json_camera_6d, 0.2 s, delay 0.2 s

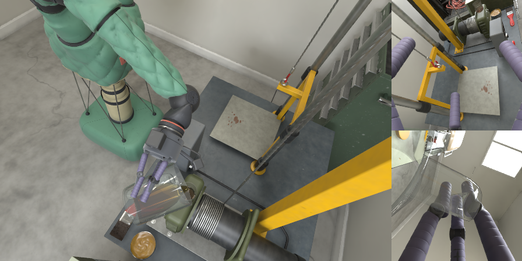R -118 140 498, -37 89 -27, 71 9 -70, 16. L 200 -510 782, -18 94 -28, -98 -16 8, 102. Camera 964, 11 -51 -85
{"right": {"position": [-0.118, 0.140, 0.498], "rotation": [0.601, 0.450, 0.661, 0.707, 0.086, -0.702], "gripper": 0.016}, "left": {"position": [0.200, -0.510, 0.782], "rotation": [-0.025, -0.292, -0.956, -0.984, -0.163, 0.075], "gripper": 0.102}}

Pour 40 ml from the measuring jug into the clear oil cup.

{"right": {"position": [-0.117, 0.139, 0.497], "rotation": [0.596, 0.454, 0.662, 0.710, 0.086, -0.699], "gripper": 0.000}, "left": {"position": [0.200, -0.511, 0.782], "rotation": [-0.026, -0.293, -0.956, -0.984, -0.162, 0.076], "gripper": 0.102}}
